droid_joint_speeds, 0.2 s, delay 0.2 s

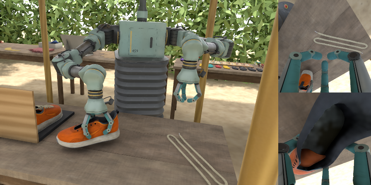R joints 64 36 -67 82 98 -106 59, 586 -248 68, 11 2 -99, 96 26 12, 82, tips 0 -67 145, 30 21 139, -35 25 146. L joints 86 27 -83 86 125 -117 -28, 556 133 193, 0 0 -100, 58 82 0, 16, tips 0 16 133, 14 -8 133, -15 -8 133. Torso joints 392. Base. Camera 1445 -199 535, -94 13 -32, 13 99 5

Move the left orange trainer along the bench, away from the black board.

[-0.08, -0.04, -0.09, 0.56, 0.05, -0.07, -0.39, 0.53, 0.000, 0.000, 0.000, 0.000, 0.000, 0.000, 0.000, 0.000, 0.000, 0.00, 0.00, 0.00, 0.00, 0.00, 0.00, 0.00, 0.88, 0.000, 0.000, 0.000, 0.000, 0.000, 0.000, 0.000, 0.000, 0.000, 0.000, 0.000, 0.000, 0.00]
